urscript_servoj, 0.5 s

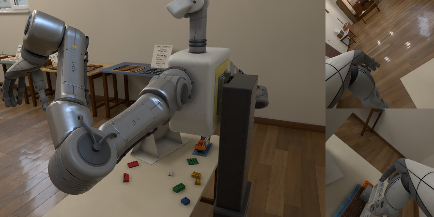R joints -41 44 6 107 5 -67 97, 191 -693 153, 1 0 -100, 8 -100 0, 37, tips 13 14 134, 17 88 136, 7 49 68, -11 47 60. L joints -3 83 48 139 93 -99 44, 402 449 667, 0 0 -100, -100 0 0, 104, tips 9 10 133, 25 -112 135, 6 -113 135, -11 -113 131. Torso joints 905. Base. Camera -241 974 917, 38 -86 -34, -92 -40 -2
servoj([-0.7078, 0.7678, 0.1098, 1.8673, 0.0820, -1.1628, 1.6950]) # right
rq_move(163) # right
set_thumb([0.013, 0.014, 0.134]) # right
set_index([0.017, 0.088, 0.136]) # right
set_middle([0.007, 0.049, 0.068]) # right
set_ring([-0.011, 0.047, 0.060]) # right
servoj([-0.0514, 1.4466, 0.8360, 2.4329, 1.6181, -1.7233, 0.7688]) # left
rq_move(0) # left
set_thumb([0.009, 0.010, 0.133]) # left
set_index([0.025, -0.112, 0.135]) # left
set_middle([0.006, -0.113, 0.135]) # left
set_ring([-0.011, -0.113, 0.131]) # left
set_torso([0.905])
set_base([0.000, 0.000, 0.0000])

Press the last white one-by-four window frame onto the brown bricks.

servoj([-0.5752, 0.7144, 0.0404, 1.8549, 0.0382, -1.3397, 1.7826]) # right
rq_move(200) # right
set_thumb([0.015, 0.045, 0.128]) # right
set_index([0.019, 0.056, 0.128]) # right
set_middle([0.007, 0.048, 0.068]) # right
servoj([-0.0524, 1.4443, 0.8369, 2.4337, 1.6176, -1.7237, 0.7681]) # left
set_base([0.000, 0.000, 0.0003])
